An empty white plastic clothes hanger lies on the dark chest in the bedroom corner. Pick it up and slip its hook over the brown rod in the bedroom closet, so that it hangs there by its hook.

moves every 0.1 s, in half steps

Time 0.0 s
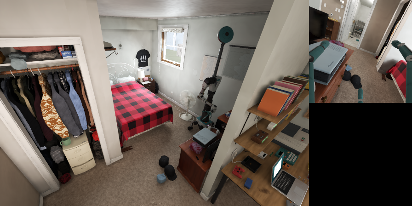C530 R720828713422508438439517578175t500404700i583548700m417548700e729787829

R502498502
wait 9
R502496498
R505494490502496504500
R512488475503488508500e498502496
R524478456507480517500e496502494
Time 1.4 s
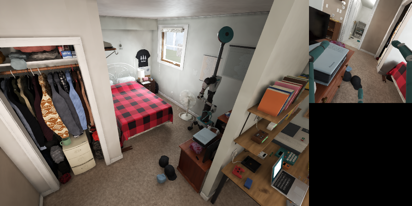C530 R721828711424507435437514576175t500404700i583548700m417548700e729787828

R537468435512470527500e499502492
R553458416515460537500e497504488
R568450401518452548500e495504486
R585442392519444560500e493504481
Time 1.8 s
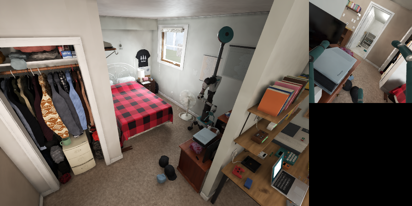C530 R730821697438500422422495562175t500404700i583548700m417548700e729787827

R603434388518440572500e494504479
R623432389517434586500e492504477
R641432397516432598500e492506475
R656438408513432609500e490506473
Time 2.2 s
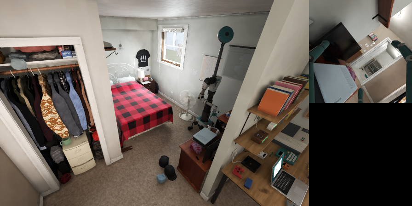C530 R751810679470488405417454532175t500404700i583548700m417548700e729788823

R667448423509432619500e490506471
R671460441502432627500e490506469
R670478459495432632500e488506469
R664496479489432636500e488506469
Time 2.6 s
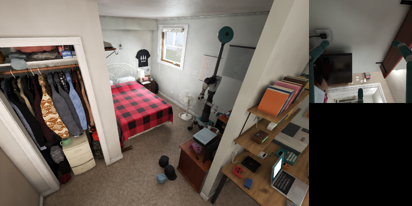C530 R779804669515485402457410508175t500404700i583548700m417548700e729789819

R651514496485434635500e488504469
R634532511479436633500
R613546521476438626500
R592558529475440618500e488504469
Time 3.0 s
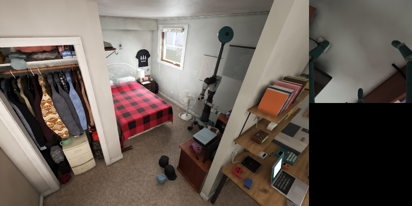C530 R802810670552499415522404515175t500404700i583548700m417548700e727790815

R570564534475444608500e494504473
R551564536476448598500e498504478
R533562535477452586500e496502478
R520556532480458575500e494502479
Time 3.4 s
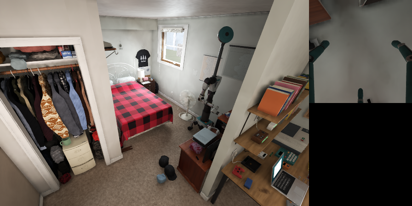C530 R811821676568521430560429537175t500404700i583548700m417548700e727790811

R510548527483464561500e493502481
R504538522488472545500e495502486
R501524518491480531500e497500490
R499514512497488518500
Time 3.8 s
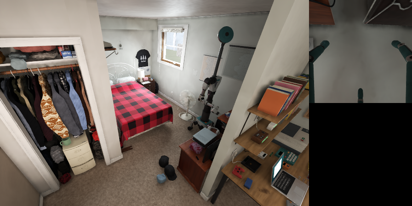C530 R812828680571534439569448551175t500404700i583548700m417548700e727790809

hold
R502500504500498504500
R502498502
hold
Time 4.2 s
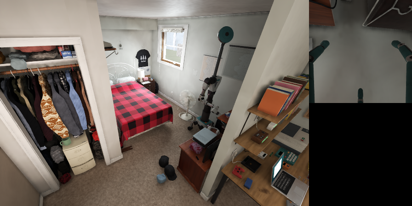C530 R812829680571536440569450552175t500404700i583548700m417548700e727790809

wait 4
R502496504
hold
hold
hold
R502498504500498502500
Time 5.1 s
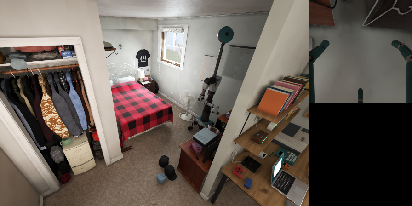C530 R812829681571536440569450552175t500404700i583548700m417548700e727790809

R505506508503496508500t500506500i495497500m505497500
R511516517507492517500t500512500i490494500m510494500
R520530526512486527500t500512500i490494500m510494500
R526540532515484535500t500511500i491495500m509495500
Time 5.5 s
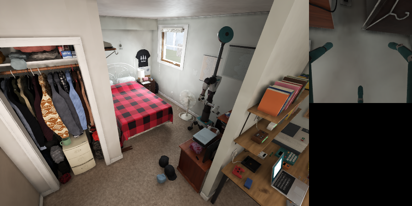C530 R813832683571542443570453553157t500415700i574542700m426542700e728790809

R527546534517482539500t500511500i490495500m510495500
R529548536517480543500t500511500i490495500m510495500e540504475
R529550536519480544500t500511500i491494500m509494500
R531550537519480544500t500511500i491494500m509494500
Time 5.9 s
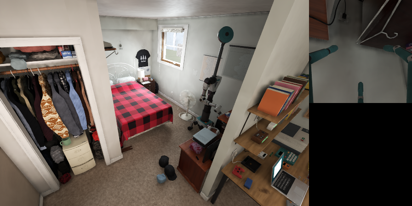C530 R817840689565561455574464557130t500429700i562536700m438536700e734791805

R529552536519480544500t500511500i491494500m509494500
R531552539519480544500t500511500i490495500m510495500
R531552539519480544500t500511500i490495500m510495500
R533552539518480546500t500511500i490494500m510494500
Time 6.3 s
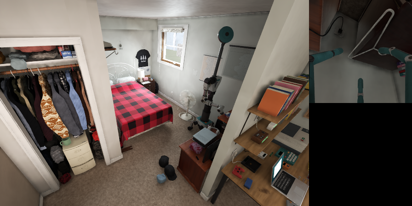C530 R821850695553578468575475562101t500444700i550529700m450529700e740791799

R533552537518478546500t500511500i490494500m510494500e554494446
R533552537518478546500t500512496i490494500m510494500
R533552537519478544500t500512485i490494489m510494489
R535554537519480544500t500512475i490494479m510494479
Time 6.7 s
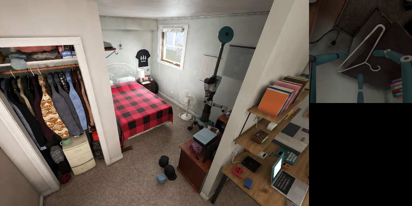C530 R825859701536591481572486568069t500460694i536521697m464521697e748790791

R535554537517480543500t500512473i490494470m510494470
R535554537517480543500t500511483i491495479m509495479
R533552535517480541500t500501499i499500500m501499500
R530548532515482537500t500509495i490494493m510494493
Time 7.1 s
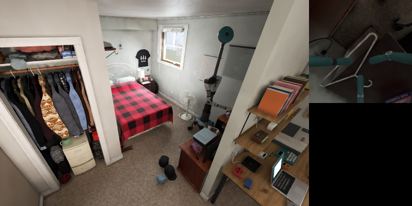C530 R829869708516599493566495575043t500473669i525514671m475514671e759787782

R524538528514486531500t500502499i498499497m502499497
R518528522510490525500t500500497i500500494m500500494
R511516515t500499501i501501500m499501500
Rt500500501i499500500m500500501
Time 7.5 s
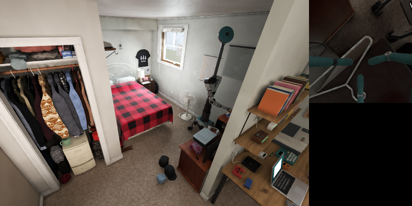C530 R831874711501600500562499579039t500475667i523513667m477513667e768783775

Rt500501500m501499500
hold
hold
hold
R504520504500498500500
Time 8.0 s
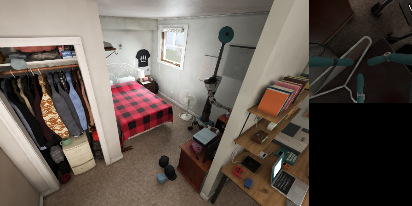C530 R832875712500600500562500579036t500476667i521512667m479512667e769782775

R507544507
R513566511
R515572511
R513566511
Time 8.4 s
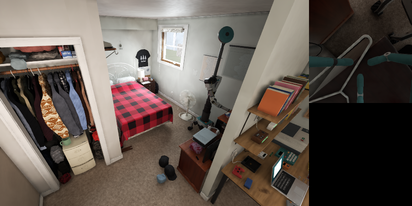C530 R833884713500600501561500579036t500476667i521512667m479512667e772781773

R507556509
R506546504498500500500
R502540502
R502534502
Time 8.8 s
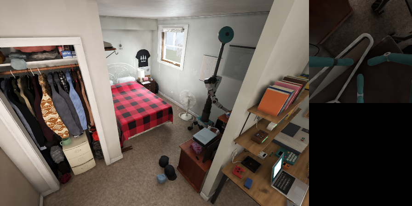C530 R834892713500600500561500579036t500476667i521512667m479512667e776778771

R502530502
R500522502
hold
hold
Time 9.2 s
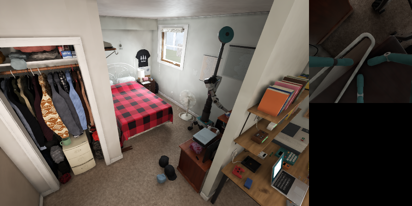C530 R834895713500600500561500579035t500476667i521512667m479512667e779776769

Rt500503500i498499501m502499501
Rt500505500i496498501m504498501
Rt500505500
Rt500505500i496497500m504498500
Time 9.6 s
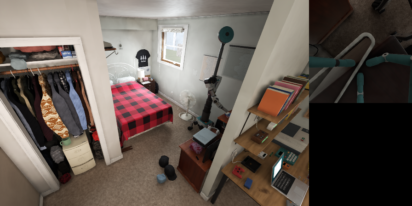C530 R834895713500600500561500579027t500481667i517510667m482510667e779776769

Rt500505500i496497500m504498500
Rt500505500m504498500
Rt500505500i496498501m504498501
Rt500505500i496498501m504498501
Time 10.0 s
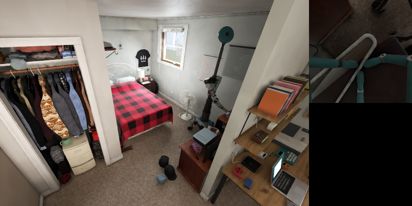C530 R834895713500600500561500579015t500487667i513507667m487507667e779776769

Rt500505500m504498501
Rt500500501i496498500m504498500
Rt500499500i496497501m504498501
R500500504i496497500m504497500
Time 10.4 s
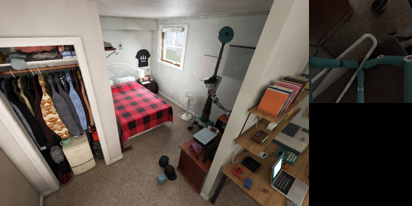C530 R834895713500600500561500579009t500488668i508505667m491505667e779776769

Ri496497500m504497500
Ri496497500m504497500
Ri496497500m504497500
Ri496498500m504497500
Rt500503498i498499499m502499499
Rt500506497i496498497m504498497
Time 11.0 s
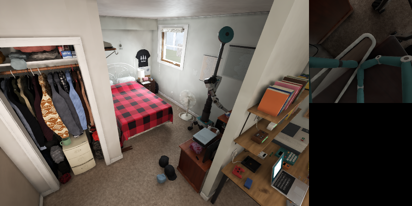C530 R834895714500600500561500579004t500487668i505503667m494503667e779776769

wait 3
Rt500509495i490494494m510494494
R500498502t500516490i483490488m517490488
R500486502502500500500t500520486i478487483m522487483
R500470502502502498500
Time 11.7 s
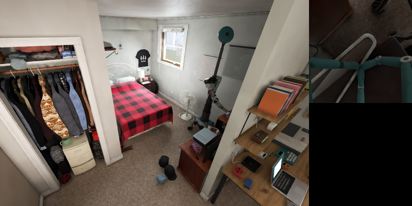C530 R834895714500600500561500579000t500491664i504504666m496504666e778776769

R502454502502502496500t500517489i479487484m520487484
R500444504504504496500
R504426506506506494500m521486483
R505406510511510493500
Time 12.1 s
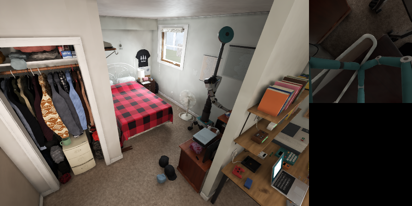C530 R835886714502600503563496578000t500492664i504503667m496504666e774779772

R507384513513512491500
R509368517515514489500e485514531
R511358517517516487500e498510530
R513354519517516487500
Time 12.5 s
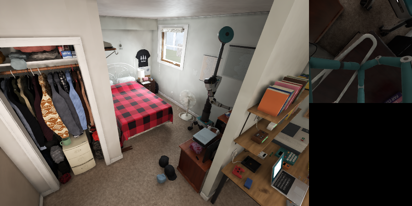C530 R837867717509599510568486572000t500492664i504503667m496504666e770782777

R511354519519516487500e501502510
R511352519519516487500e498500498
R511352519519516487500e491498483
R513354519519516487500e482498470
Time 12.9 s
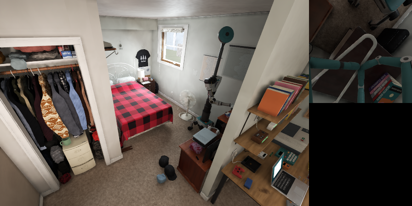C530 R839845720517597518573475564000t500492664i504503667m496504666e770783778

R514354523519518487500e481498464
R516356527519518487500e477496458
R521358534521518486500e479494456
R525360538521518484500e470492447
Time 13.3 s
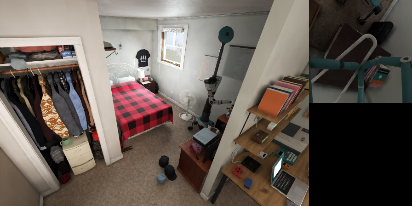C530 R842823724526593525576464554000t500492664i504503667m496504666e767783773

R527362542523518484500e463492439
R528364546523520484500e459490437
R530366551523520484500e467488441
R532366551524520482500e476486450
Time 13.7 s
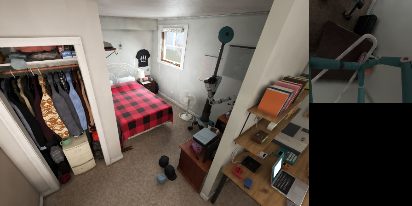C530 R847802731537587532578452541000t500492664i504503667m496504666e761781764

R532366551526520482500e478484450
R532366551526522482500e474480446
R532366551526522482500e467476437
R530366553524522482500e462470429
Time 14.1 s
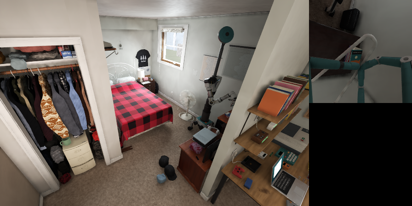C530 R853781739549579537576441525000t500492664i504503667m496504666e758779756

R532366553524520482500e458464424
R532366553524520482500e458458420
R532368553526520482500e462454423
R532368553526522482500e484464445
